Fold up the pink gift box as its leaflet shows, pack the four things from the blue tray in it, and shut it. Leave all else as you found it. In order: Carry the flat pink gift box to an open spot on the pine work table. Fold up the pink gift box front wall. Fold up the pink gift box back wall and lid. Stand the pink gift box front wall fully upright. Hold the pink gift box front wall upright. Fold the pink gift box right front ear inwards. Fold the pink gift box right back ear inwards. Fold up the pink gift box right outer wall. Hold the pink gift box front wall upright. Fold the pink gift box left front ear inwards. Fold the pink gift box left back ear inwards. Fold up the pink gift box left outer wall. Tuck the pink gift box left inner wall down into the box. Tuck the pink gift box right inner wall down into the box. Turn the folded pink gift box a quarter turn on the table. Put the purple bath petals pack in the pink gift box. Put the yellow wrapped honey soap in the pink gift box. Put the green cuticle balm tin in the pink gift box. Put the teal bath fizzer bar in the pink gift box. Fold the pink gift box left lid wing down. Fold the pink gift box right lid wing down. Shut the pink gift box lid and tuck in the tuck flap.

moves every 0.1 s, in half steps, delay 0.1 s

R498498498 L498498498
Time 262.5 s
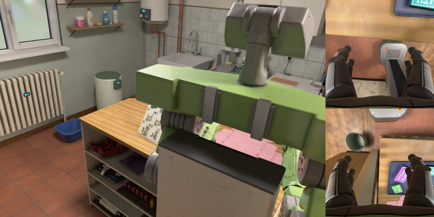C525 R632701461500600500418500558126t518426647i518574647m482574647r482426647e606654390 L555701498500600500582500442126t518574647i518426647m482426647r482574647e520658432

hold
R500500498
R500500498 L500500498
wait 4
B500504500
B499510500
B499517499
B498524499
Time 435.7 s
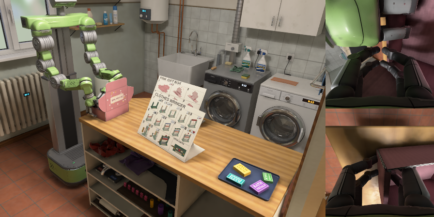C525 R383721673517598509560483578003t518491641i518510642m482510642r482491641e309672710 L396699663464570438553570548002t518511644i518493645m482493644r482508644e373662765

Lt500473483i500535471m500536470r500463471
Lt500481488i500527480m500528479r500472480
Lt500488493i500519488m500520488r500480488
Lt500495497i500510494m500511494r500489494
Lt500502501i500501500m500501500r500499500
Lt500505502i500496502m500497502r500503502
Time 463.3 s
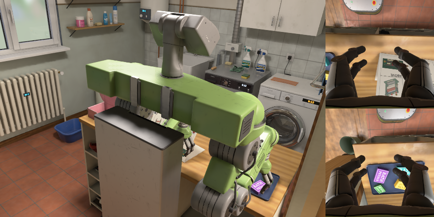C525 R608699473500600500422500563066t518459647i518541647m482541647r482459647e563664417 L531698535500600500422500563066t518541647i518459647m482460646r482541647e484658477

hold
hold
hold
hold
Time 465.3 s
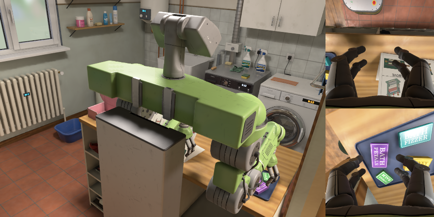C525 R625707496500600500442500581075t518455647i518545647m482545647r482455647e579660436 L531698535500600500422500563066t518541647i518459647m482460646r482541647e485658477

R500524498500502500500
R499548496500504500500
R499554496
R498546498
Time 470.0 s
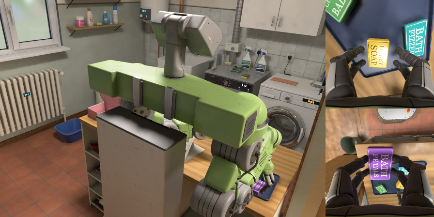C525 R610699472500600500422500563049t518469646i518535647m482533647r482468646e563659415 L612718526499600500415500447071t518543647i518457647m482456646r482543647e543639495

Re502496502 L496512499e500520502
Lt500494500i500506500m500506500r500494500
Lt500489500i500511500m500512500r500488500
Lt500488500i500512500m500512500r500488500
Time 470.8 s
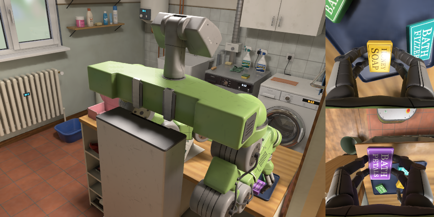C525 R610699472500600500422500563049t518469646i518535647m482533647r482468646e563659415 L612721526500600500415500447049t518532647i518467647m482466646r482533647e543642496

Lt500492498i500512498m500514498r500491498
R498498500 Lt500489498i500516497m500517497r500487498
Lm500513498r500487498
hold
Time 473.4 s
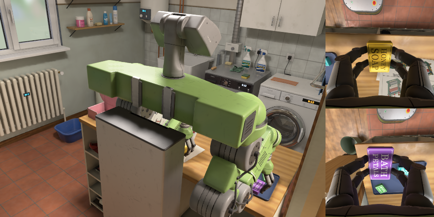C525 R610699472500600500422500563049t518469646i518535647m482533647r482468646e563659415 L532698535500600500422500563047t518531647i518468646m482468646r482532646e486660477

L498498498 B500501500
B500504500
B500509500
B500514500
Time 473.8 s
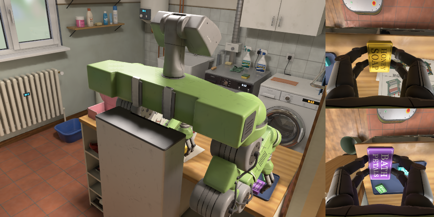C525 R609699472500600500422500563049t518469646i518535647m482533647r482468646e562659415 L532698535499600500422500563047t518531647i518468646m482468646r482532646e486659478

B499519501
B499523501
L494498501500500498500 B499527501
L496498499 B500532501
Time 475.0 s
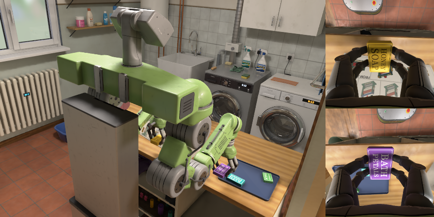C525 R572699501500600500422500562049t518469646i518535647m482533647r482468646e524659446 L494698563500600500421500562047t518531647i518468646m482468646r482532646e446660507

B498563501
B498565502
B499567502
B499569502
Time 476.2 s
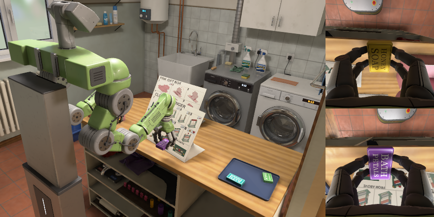C525 R502698554500600500421500561049t518469646i518535647m482533647r482468646e454659498 L423698614500600500420500561047t518531647i518468646m482468646r482532646e375660558

B499570502
B499569502
B498567502
B498565502
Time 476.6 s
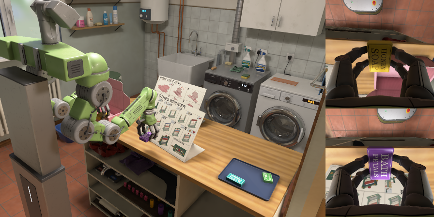C525 R478699572500600500420500560049t518469646i518535647m482533647r482468646e431659515 L399699632500600500420500560047t518531647i518468646m482468646r482532646e352660575

B498562501
B499559501
B499557501
B499554502
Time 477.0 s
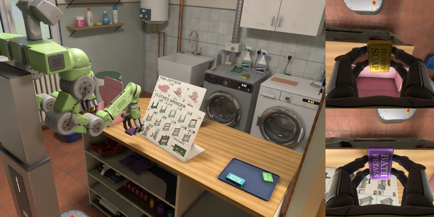C525 R459698585500600500420500560049t518469646i518535647m482533647r482468646e415659527 L379698645500600500420500560047t518531647i518468646m482468646r482532646e336660586

B499551502
B499547502
B499543501
B499539501
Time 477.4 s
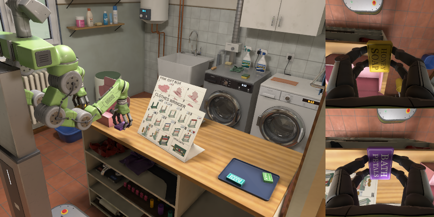C525 R442699599500600500420500560049t518469646i518535647m482533647r482468646e398659540 L361699658500600500420500559047t518531647i518468646m482468646r482532646e318660599

B499535501
B499531501
B499526500
B499522500
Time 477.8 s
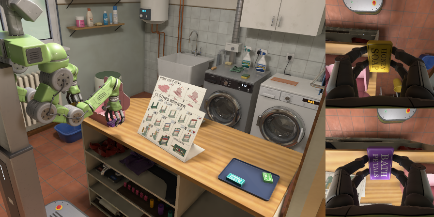C525 R429698607500600500420500559049t518469646i518535647m482533647r482468646e385659548 L349699666500600500419500559047t518531647i518468646m482468646r482532646e306660607

B500517501
B500513501
B500508500
hold
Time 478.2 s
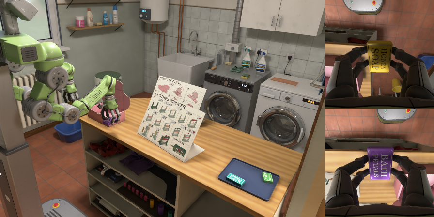C525 R422698612500600500419500559049t518469646i518535647m482533647r482468646e378659553 L342699671500600500419500559047t518531647i518468646m482468646r482532646e299660612

hold
hold
R494498527
R483498564
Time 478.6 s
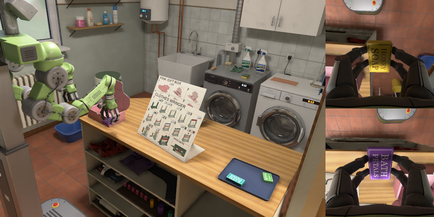C525 R422699612500600500419500559049t518469646i518535647m482533647r482468646e378659553 L342698671500600500419500559047t518531647i518468646m482468646r482532646e299660612

R475498599
R471500619
R468498630
R467498634
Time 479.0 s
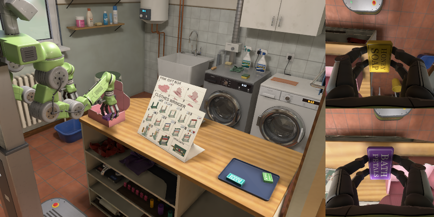C525 R417699634500600499419501559049t518469646i518535647m482533647r482468646e384655571 L342699671500600500419500559047t518531647i518468646m482468646r482532646e299660612

R468504630
R471518617
R481548576
R491574533
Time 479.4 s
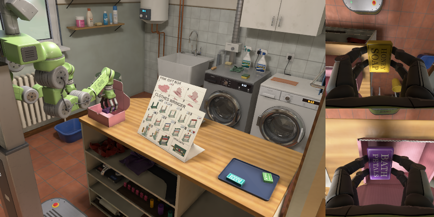C525 R411702659500600498419501559049t518469646i518535647m482533647r482468646e386652589 L342699671500600500419500559047t518531647i518468646m482468646r482532646e298660612

R499584506
R500574498
R501558496
R501542496t500507499i500489498m500489498r500509499e499528494 Le502498502
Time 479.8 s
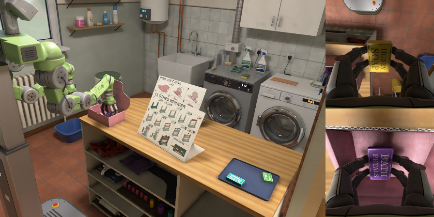C525 R411718662500600499419500559049t518469646i518535647m482533647r482468646e386658589 L342698671500600500419500559047t518531647i518468646m482468646r482532646e298660612

R500522498t500502500i500496500m500496500r500503500
Rt500499500i500501500m500501500r500499500
Ri500502500m500502500
Rt500499500i500502500m500502500r500499500
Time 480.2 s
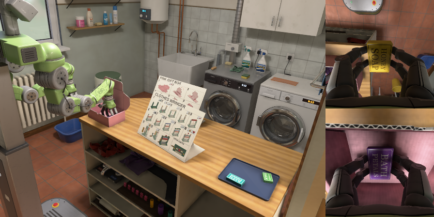C525 R411721662500600500419500559052t518467647i518535647m482534647r482466647e386661589 L342698671500600500419500559047t518531647i518468646m482468646r482532646e298659612

Rt500498500i500503500m500503500r500498500
Rt500493500i500506500m500506500r500494500
Rt500492500i500509500m500509500r500491500
Ri500509500m500509500r500491500
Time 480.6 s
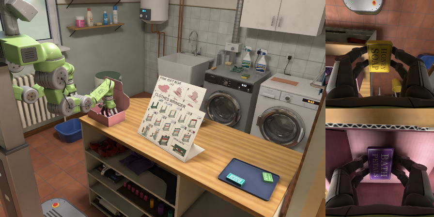C525 R411721662500600500419500559058t518464647i518538646m482537647r482465646e386661589 L342698671500600500419500559047t518531647i518468646m482468646r482532646e298659612

Ri500507500m500507500r500492500
Ri500505500
hold
Rt500500499i500499500m500500501r500500501
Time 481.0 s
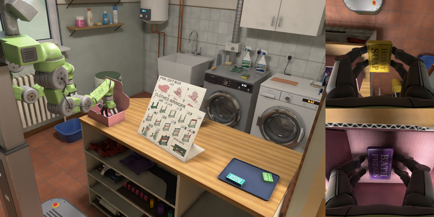C525 R411721662500600500419500559072t518459647i518547646m482545646r482455646e386661589 L342698671500600500419500559047t518531647i518468646m482468646r482532646e298659612

Rt500505499i500492500m500493500r500507500
R499498496t500508499i500487499m500487499r500513499 L504498499
R499484496t500509499i500485499m500484498r500517498 L527498500
R501466496t500495500i500502500m500502500r500498500 L555498500500502500500
R500440498t500492501r500492501 L586498501
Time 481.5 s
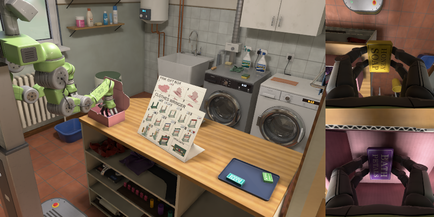C525 R411720662500600500419500559053t518466646i518535646m482534646r482466646e386660588 L344699671500600500419500559047t518531647i518468646m482468646r482532646e299659613

R501420494i500507501m500508501r500491501 L606498502500504500500
R504408480i500503500m500503500r500496500 L618498502
R509414459i500501500r500499500 L624496504502504498500
R516444422r500501500 L627496502
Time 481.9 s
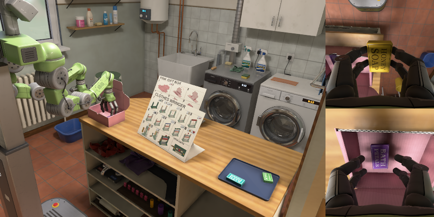C525 R411703659500600501419500559067t518458647i518542647m482542647r482458647e386653586 L368699673499600499421500561047t518531647i518468646m482468646r482532646e316656623

R524476386 L625498502500504498500
R526496368 L609516500
R526500368 L586536499
R524502374e480520416 L549560499503502497500e529504509
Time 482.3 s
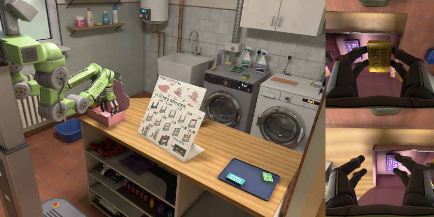C525 R416698637500600501420500559067t518458647i518542646m482542646r482458647e383656567 L392701673498600499422499563047t518531647i518468646m482468646r482532646e332652630

R522500384 L516572502
R518500404 L498574502
R512500427 L496566501
R507500459 L496550501
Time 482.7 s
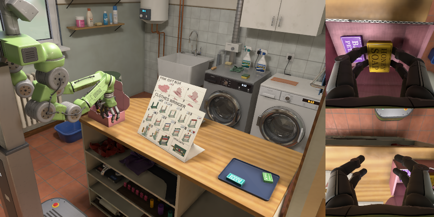C525 R421698615500600501419499559067t518458647i518542646m482542646r482458647e378659554 L396715673499600500423499563047t518531647i518468646m482468646r482532646e333656630

L498534500t500493499i500511498m500511498r500490498
L498518500t500498500i500504500m500504500r500497500
R498500500 Lt500501500i500499500m500499500r500501500
Lr500501500
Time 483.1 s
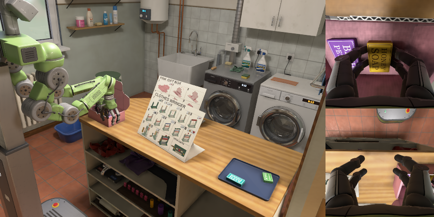C525 R422699612500600500419500559067t518458647i518542646m482542646r482458647e378659553 L396721674500600500423500563048t518532647i518468646m482468646r482532647e333658630

Lt500501500i500498500m500498500r500501500
Lt500502500i500497500m500497500r500502500
Lt500506500i500494500m500494500r500506500
Lt500507500i500491500m500492500r500508500
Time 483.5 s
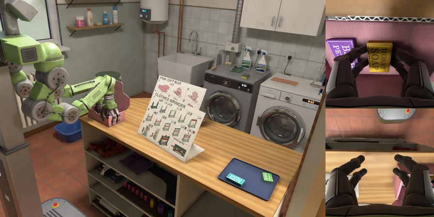C525 R422699612500600500419500559067t518458647i518542646m482542646r482458647e378659553 L396722674500600500423500563055t518535647i518465646m482465646r482535647e332658630

Lt500505500i500491500m500492500r500508500
Li500493500m500493500r500507500
Li500495500m500495500
hold
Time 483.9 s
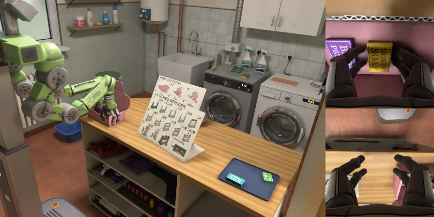C525 R422699612500600500419500559067t518458647i518542646m482542646r482458647e378659553 L396722674500600500423500563067t518540647i518457646m482458646r482543646e332658630

Li500500501m500500501r500499500
Lt500496499i500505500m500505500r500495500
L498498500t500493498i500511499m500511499r500489499
L496484499t500490498i500516498m500516498r500485498
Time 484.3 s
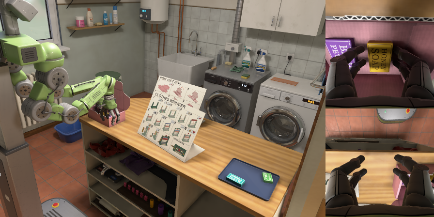C525 R422699612500600500419500559067t518458647i518542646m482542646r482458647e378659553 L396722673500600500423500563064t518538646i518459646m482459647r482540646e332658630

L498462500t500504500i500499500m500499500r500502500
L498432500t500507501i500494501m500493501
L494412499t500507501i500492501m500492501r500508501
L474408498t500502501i500497501m500497501r500503501
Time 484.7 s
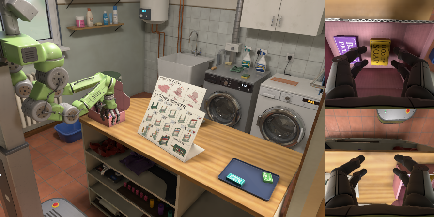C525 R422699612500600500419500559067t518458647i518542646m482542646r482458647e378659553 L396710674500600501423500563063t518540646i518461646m482461647r482540646e332653629

L446418496i500499500m500499500
L407448495498496500500
L376480496r500499500
L362498495500496502500
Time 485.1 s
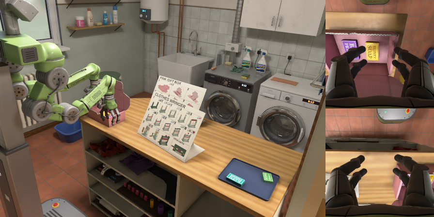C525 R422699612500600500419500559067t518458647i518542646m482542646r482458647e378659553 L379698673501600501422501562064t518540647i518460647m482460647r482540647e320652625

L360500495500496502500
L364502494499496504500
L374502494499496504500
L397500495
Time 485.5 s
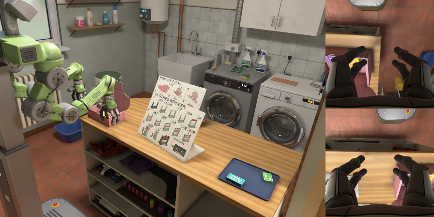C525 R422699612500600500419500559067t518458647i518542646m482542646r482458647e378659553 L352698672501600501420500560064t518540647i518460646m482460647r482540647e303655615

L421500496498498502500
L455500498
L482500498
hold
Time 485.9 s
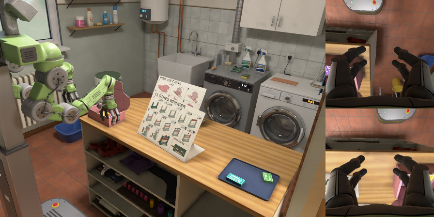C525 R422699612500600500420500559067t518458647i518542646m482542646r482458647e378659553 L341698671501600500420501560064t518540647i518460646m482460647r482540647e298655611

hold
hold
L498500498 B500498500
B500494500
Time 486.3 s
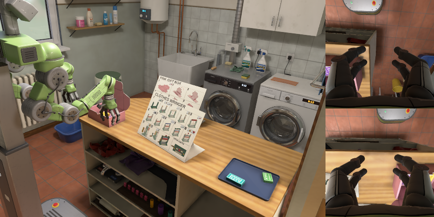C525 R422699612500600500419500559067t518458647i518542646m482542646r482458647e378659553 L341698671500600500420500559064t518540647i518460646m482460647r482540647e298655611

B500489500
B501485499
B501480499
B501475499
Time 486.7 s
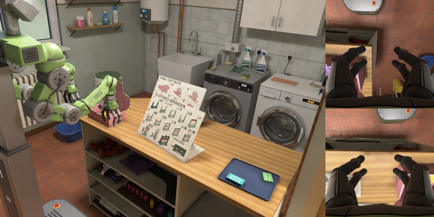C525 R427698609500600500420500559067t518458647i518542646m482542646r482459647e383659550 L346698668500600500420500560064t518540647i518460646m482460647r482540647e303655608

B500471499
B501467499
B501463499
B501459498
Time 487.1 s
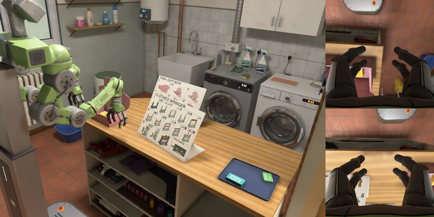C525 R438698601500600500420500560067t518458647i518542646m482542646r482459647e394659542 L357698660500600500420500560064t518540647i518460646m482460647r482540647e314655600

B501455498
B501451498
B501448498
B501445498
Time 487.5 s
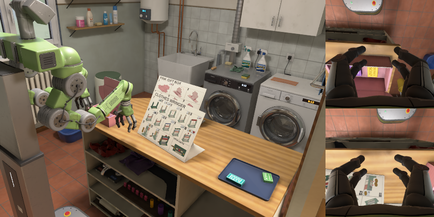C525 R452699590500600500420500560067t518458647i518542646m482542646r482459647e406659533 L372699650500600500420500560064t518540647i518460646m482460647r482540647e326655592

B502442498
B502439498
B501437498
B501435498
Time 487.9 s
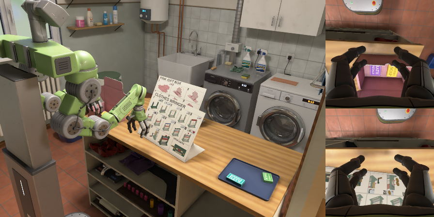C525 R475699574500600500420500561067t518458647i518542646m482542646r482459647e431659515 L396699634500600500421500561064t518540647i518460646m482460647r482540647e351655574

B502433497
B502431497
B501429497
B501429498
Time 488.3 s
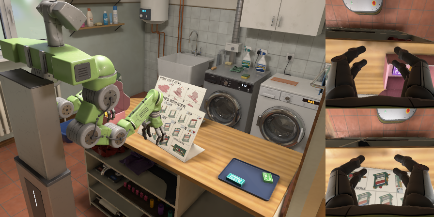C525 R499699556500600500421500561067t518458647i518542646m482542646r482459647e454659498 L420698617500600500421500561064t518540647i518460646m482460647r482540647e375655557

B502428497
B502428497
B502427497
B502427498
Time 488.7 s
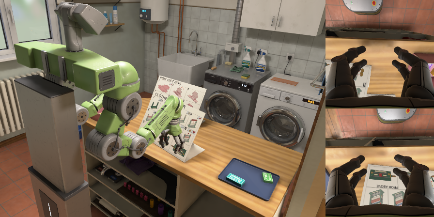C525 R524699537500600500421500562067t518458647i518542646m482542646r482459647e478659479 L445698599500600500422500562064t518540647i518460646m482460647r482540647e400655540

B502428498
B502428497
B501430497
B501431497
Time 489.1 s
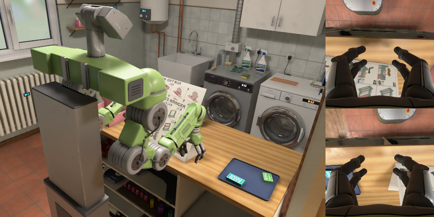C525 R545699521500600500422500562067t518458647i518542646m482542646r482459647e496659466 L467698583500600500422500563064t518540647i518460646m482460647r482540647e418655526

B501433498
B502434498
B502436498
B502438497
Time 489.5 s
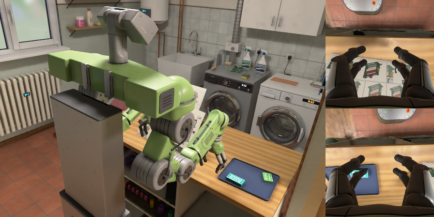C525 R570699501500600500422500563067t518458647i518542646m482542646r482459647e524659444 L493698564500600500422500563064t518540647i518460646m482460647r482540647e446655505

B501441497
B501445498
B501448498
B502451498
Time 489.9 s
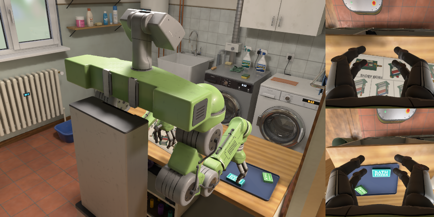C525 R590699486500600500423500563067t518458647i518542646m482542646r482459647e542659429 L512698549500600500423500564064t518540647i518460646m482460647r482540647e465655491

B501454498
B501458499
B501462499
B501466499
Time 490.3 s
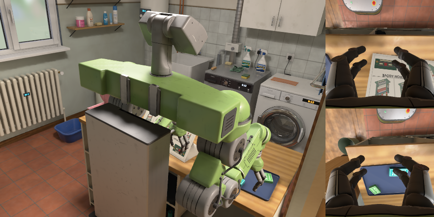C525 R602699475500600500423500564067t518458647i518542646m482542646r482459647e553659420 L525698539500600500423500564064t518540647i518460646m482460647r482540647e477655483

B501470499
B501475499
B500479499
B500484499
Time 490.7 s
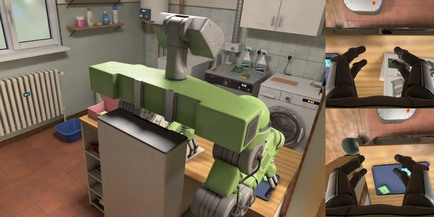C525 R612699468500600500423500564067t518458647i518542646m482542646r482459647e564659412 L535698532500600500423500564064t518540647i518460646m482460647r482540647e487655475

B500488500
B501493500
hold
hold
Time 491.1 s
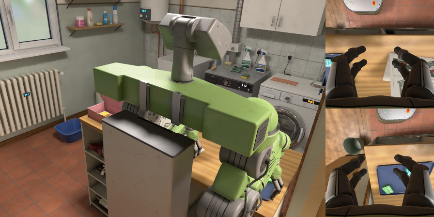C525 R615699465500600500423500564067t518458647i518542646m482542646r482459647e568659409 L539698529500600500423500564064t518540647i518460646m482460647r482540647e491655471

hold
hold
hold
hold
